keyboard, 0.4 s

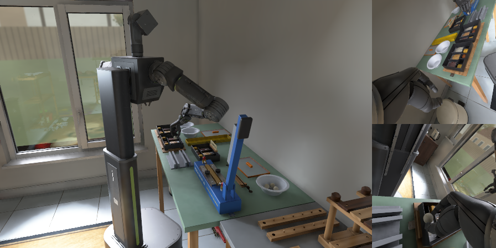R -74 538 1373, 0 100 1, -87 -1 49, 9, tips 12 24 104, 13 54 105, 5 37 60, -8 34 53, -18 33 48. L -326 463 1901, 0 100 0, -97 0 26, 5, tips 12 -26 104, 13 -52 106, 5 -36 63, -9 -34 55, -18 -33 50. Base. Camera 652, -1 32 95, 100 2 0

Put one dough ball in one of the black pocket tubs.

R> a39 f8 w27 q11 x2
